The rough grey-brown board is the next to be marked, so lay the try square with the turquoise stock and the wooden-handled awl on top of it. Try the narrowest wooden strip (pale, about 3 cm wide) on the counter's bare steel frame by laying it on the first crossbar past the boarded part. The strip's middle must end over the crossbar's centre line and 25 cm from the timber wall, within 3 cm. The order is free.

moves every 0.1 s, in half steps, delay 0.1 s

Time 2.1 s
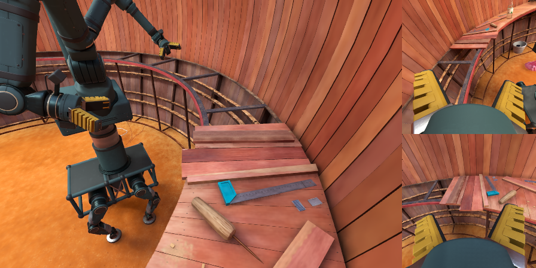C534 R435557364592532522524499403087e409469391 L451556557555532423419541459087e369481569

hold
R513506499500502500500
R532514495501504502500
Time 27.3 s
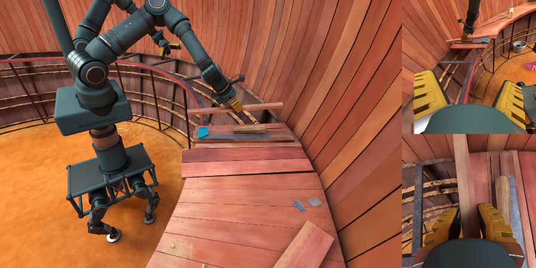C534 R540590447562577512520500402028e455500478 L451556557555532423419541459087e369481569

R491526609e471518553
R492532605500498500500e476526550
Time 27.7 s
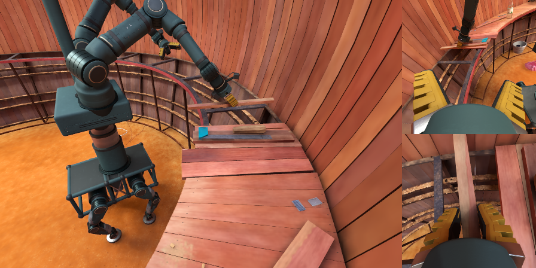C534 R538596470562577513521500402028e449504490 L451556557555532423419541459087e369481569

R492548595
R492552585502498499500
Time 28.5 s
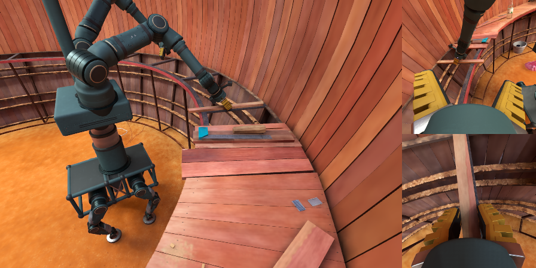C534 R536614496562577515524500403028e445519502 L451556557555532423419541459087e369481569

hold
hold
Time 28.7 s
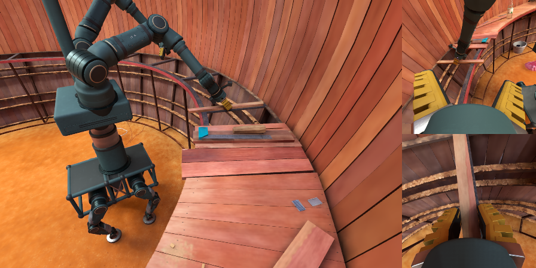C534 R536614496562577515523500403028e445519502 L450556557555532423419541459087e369481569

hold
hold
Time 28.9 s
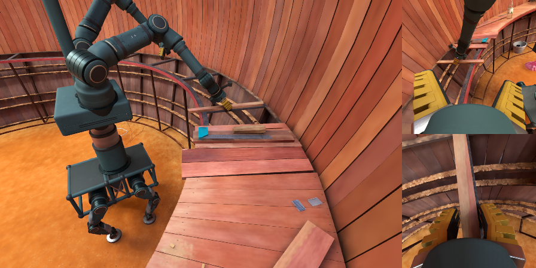C534 R536614496562577515523500403046e445519502 L451556557555532423419541459087e369481569

hold
hold
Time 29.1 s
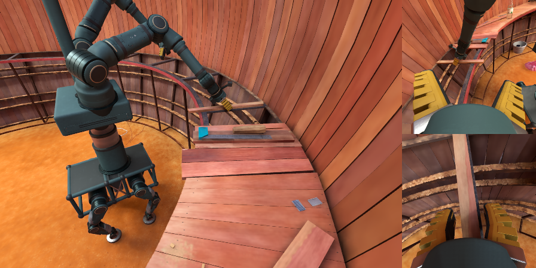C534 R536614496562577515524500403051e445519502 L451556557555532423419541459087e369481569

R500484500e494490501
R498464500
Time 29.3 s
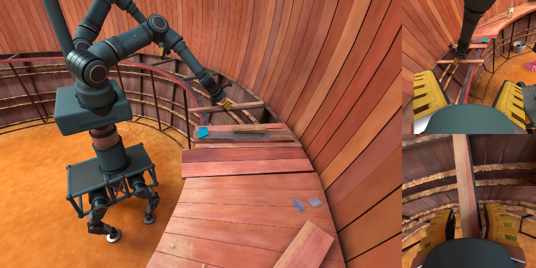C534 R536614496562577515523500403051e445519502 L451556557555532423419541459087e369481569

R490446498
R479436495500500500536
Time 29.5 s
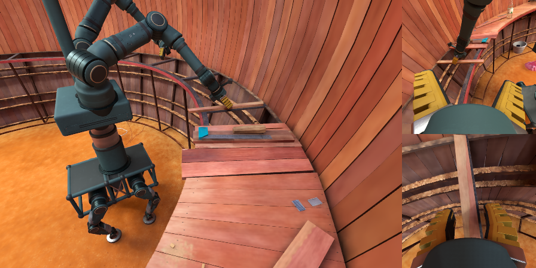C534 R535609496562577515523500403051e444516502 L451556557555532423418541459087e369481569

R459430490
R441432488
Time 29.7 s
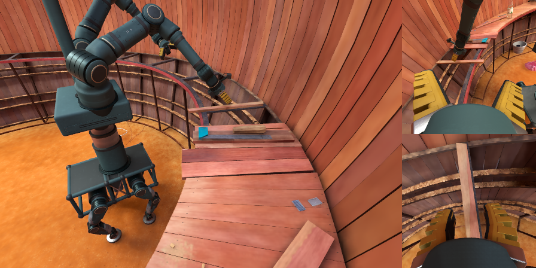C534 R532602495562577515524500403051e442509500 L451556557555532423418541459087e369481569

R437442487
R440450486
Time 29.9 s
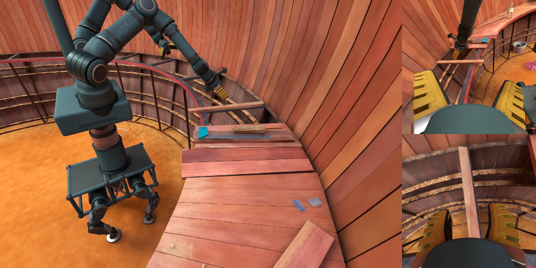C534 R527596494562577515524500403061e436501500 L451556557555532423418541459087e369481569

R454462487e455462498
R469474493
